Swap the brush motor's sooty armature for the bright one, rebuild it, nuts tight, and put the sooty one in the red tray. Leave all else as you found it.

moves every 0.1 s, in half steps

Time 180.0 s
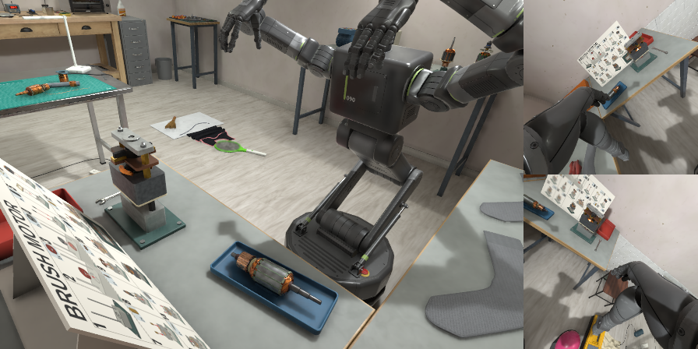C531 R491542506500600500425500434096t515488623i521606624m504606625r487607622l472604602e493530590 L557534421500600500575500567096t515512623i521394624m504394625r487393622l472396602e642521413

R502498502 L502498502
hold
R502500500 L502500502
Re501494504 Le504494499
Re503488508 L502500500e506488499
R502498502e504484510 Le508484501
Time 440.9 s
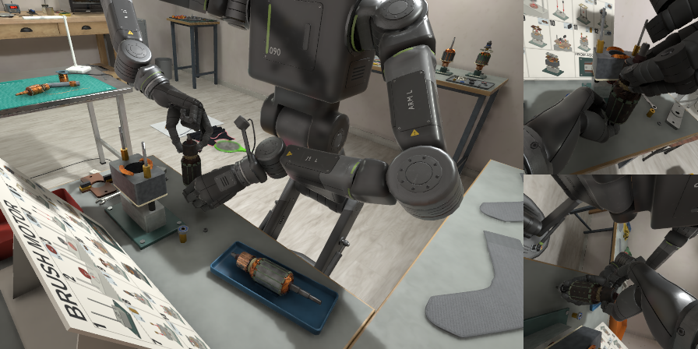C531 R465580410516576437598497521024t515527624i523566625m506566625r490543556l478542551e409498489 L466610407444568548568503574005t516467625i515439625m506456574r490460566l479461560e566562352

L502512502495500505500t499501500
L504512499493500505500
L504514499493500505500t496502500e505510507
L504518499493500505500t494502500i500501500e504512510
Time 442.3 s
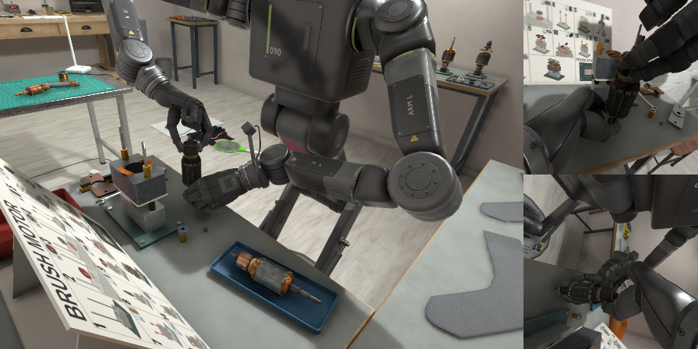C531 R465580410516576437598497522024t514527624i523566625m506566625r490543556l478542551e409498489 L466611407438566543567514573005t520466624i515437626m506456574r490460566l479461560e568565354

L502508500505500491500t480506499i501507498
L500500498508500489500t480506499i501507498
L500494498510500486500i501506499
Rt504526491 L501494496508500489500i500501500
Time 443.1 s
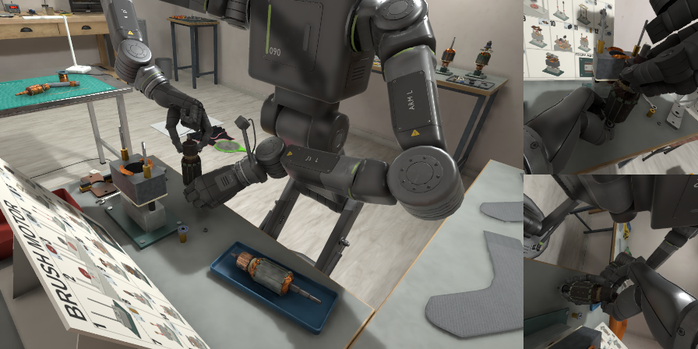C531 R465580410516576437598497521024t515527624i523566625m506566625r490543556l478542551e409498489 L466609407444567548568503573010t501473624i516440625m506456574r490460566l479461560e566561351

Lt513491500i500502500
Lt512489499i501504499l500500499
Lt508483496i502511496m500500498r500500498l500500498
Lt505479493i503518493m500500497r500500497l501500497
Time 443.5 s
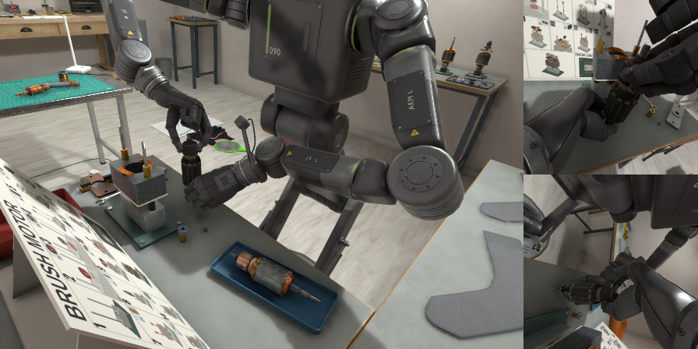C531 R465580410516576437598497521024t515527624i523566625m506566625r490543556l478542551e409498489 L466609407444568548568503573000t514462624i516444624m506456573r490460565l478461559e566561351

Lt504476490i504521490m500500497r500500497
Lm500500497r500500497l501499497
Lm500500497r500500497
Rt502527491m500488495 Li503514493m500500497r500500497l500500498
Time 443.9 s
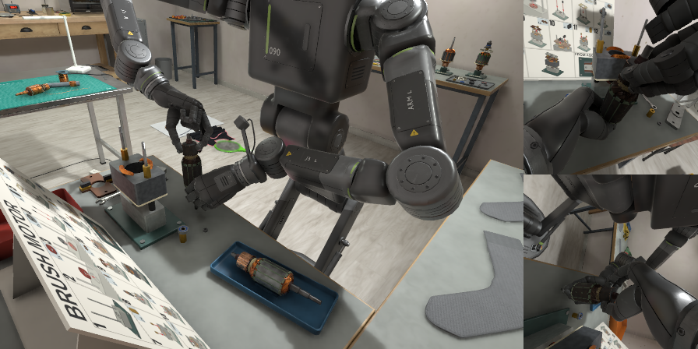C531 R465580410517576437598496521024t516527624i523567625m506565624r490543556l478542551e409498489 L465609407444568548568503573000t514456622i517450622m506456569r490460561l479460555e566562351

R502500500 L502496500500500500500i503514494m500500497r500500497l500500498
Lm500500497l500500498
Lt504484493i503514494m500500497r500499497l500499498
Lt504486494i503513494m500500497l500499498
Lt503488496i502510496m500500497r500499498l500499498
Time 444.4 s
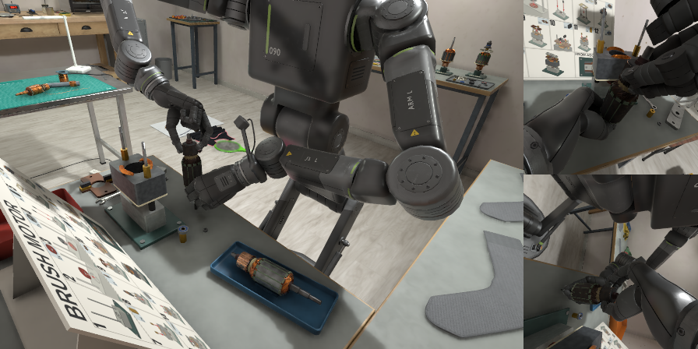C531 R465580410517576437598496521024t515527624i523567625m506565624r490543556l478542551e409498490 L465610407444567549568503574000t514457622i519448623m507456565r490459558l478459552e566561351

Lt503490497i501508497r500499498
L503494504t502492497i499507497m500499498
Lt502493497i500506498r500499499
Lt502495498i500504499r499498499
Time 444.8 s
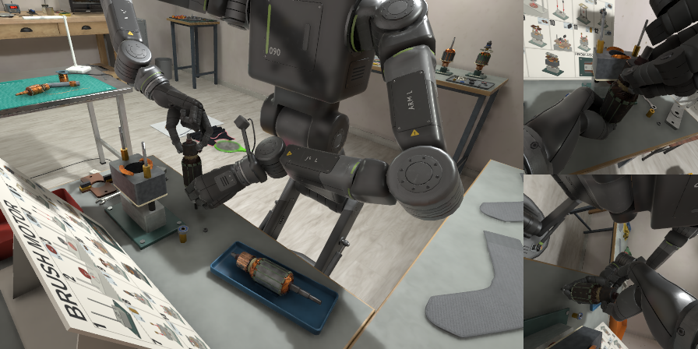C531 R465580410517576437598496521024t515527624i523567625m506565624r490543556l478542551e409498490 L466609407444567549568503573000t514458623i517447624m507455563r490458556l478459551e566561351

Lt502496499i500503500
Lt502497499i500502499
Lt502498499m500500501r500500501
Lt501500500i500499500m500501502r500501502l501500501
Lt501499500i500500501m500501503r500501503l501501502
Rt501527491 Lt502496499i501504499
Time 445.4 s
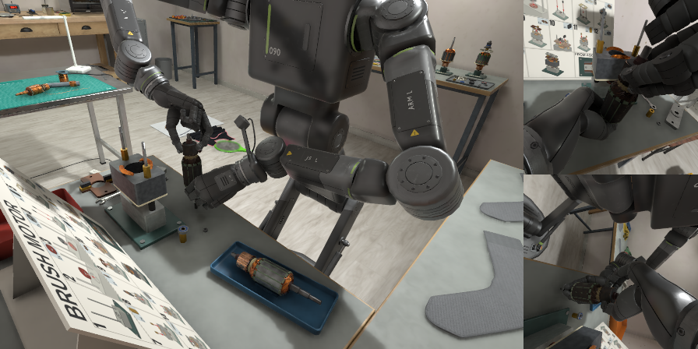C531 R465580410517576437598496521024t515527624i523567625m506565624r490543556l478542551e409498490 L466609407444567549568503573000t515459623i516445625m507456564r490458557l478459552e566561351

Lt501494498i501507497m500500501r500499500
Lt501496499i501505498m500499499l500499499
Lt500498500i500502500m500500499r500500499l500500499
Lt500501500i500499501m500501500r500501500l500501500
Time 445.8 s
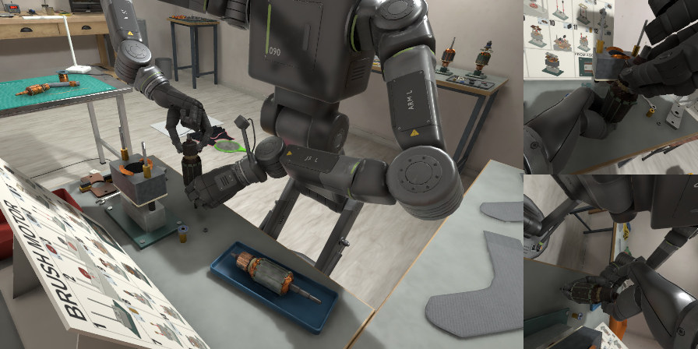C531 R465580410517576437598496521024t514527624i523566625m506566624r490543556l478542551e409498489 L466609407444567549568503573000t515459623i516445625m507456565r490457558l478459552e566561351

Lt500501500i500499500m500501501r500501501l500501501
Lt500502500i500498500
Lt500502500i500497500
Lt500503500i500497500
Lt500509500i499491500m500500502r500500502l501500502
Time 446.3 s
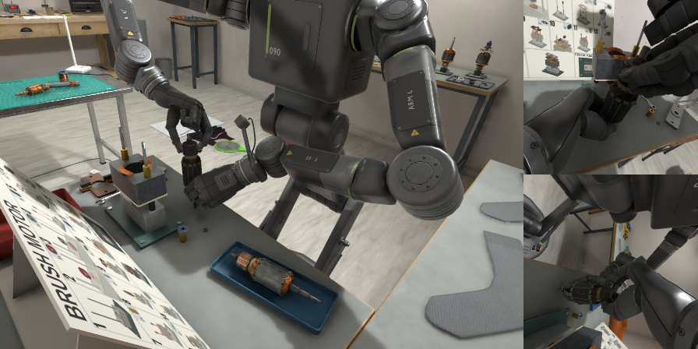C531 R465580410517576437598496521024t514527624i523566625m506566624r490543556l478542551e409498489 L466609408444567549568503573000t515461623i516442625m507456566r490458559l478460553e566561351

Lt500515501i499483500m500502504r500500503l501501504
Lt500514501i499487500m500502504r500500504
Lt500510501m500501504l500501504
Lm499499505r500500502l500500502
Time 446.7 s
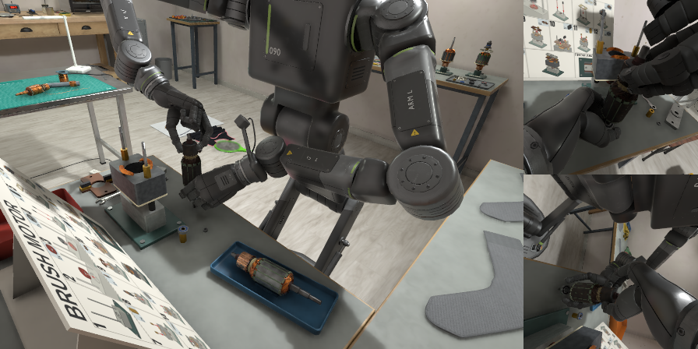C531 R465580410517576437598496521024t513527624i523566625m506566624r490543556l478542551e409498489 L466609407444568548568503573019t515476624i515428625m507458570r490458563l479461557e566561351

Lr500500502l500500502
hold
Lm500499501
Lr500501501
hold
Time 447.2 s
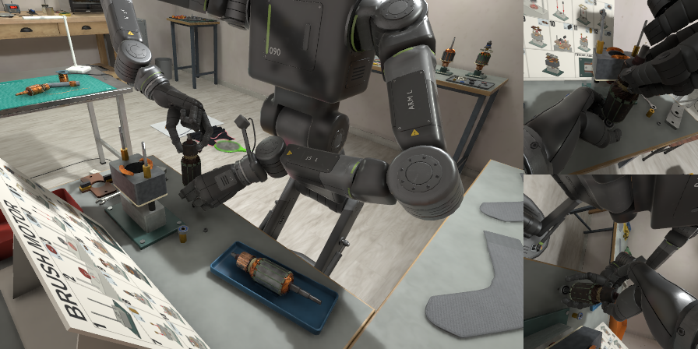C531 R465580410517576437598496521024t513527624i523566625m506566624r490543556l478542551e409498489 L466609407444568548568503573022t515478625i515427625m506457574r490459565l478461559e566561351

L503498495r500501501
L512496488r500501501
Rt504526491i499486495m500488496 L519492481
L523492478e526480488
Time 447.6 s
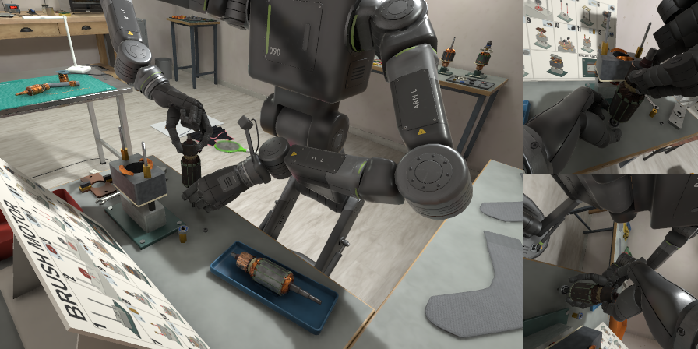C531 R465580410517576437598496521024t513527624i523566625m506566625r490543556l478542551e409498489 L468609405444568548568503574022t515478625i515427625m506457574r490460566l478461559e569560350

L517494481
L511496490
hold
hold
hold
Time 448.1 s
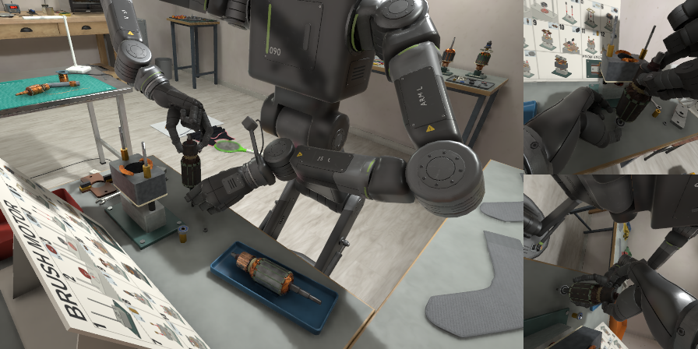C531 R465580410517576437598496521024t513527624i524566625m506566625r490543556l478542551e409498489 L470608403444568548568503573022t515478625i515427625m506457574r490460566l478461559e572558349

Rt505527491i498487496
hold
L500500498
hold
